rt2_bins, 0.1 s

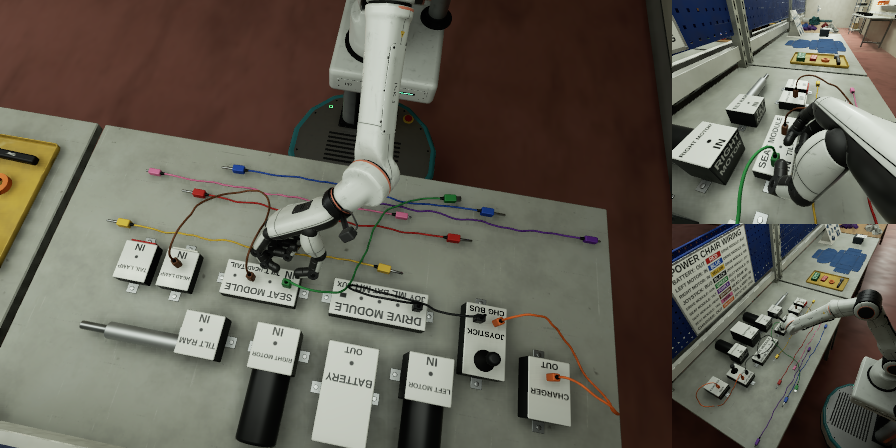R 756 -89 924, 55 -2 -83, -5 -100 -1, 15, tips 25 41 154, 25 92 156, 8 62 104, -14 57 89, -31 56 80. Base. Camera 968 47 1790, -37 -6 -93, -18 98 1

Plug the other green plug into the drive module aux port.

0 124 130 136 127 126 130 228 128 128 128 128 128 128 128 128 128 128 128 129 129 128 129 128 128 128
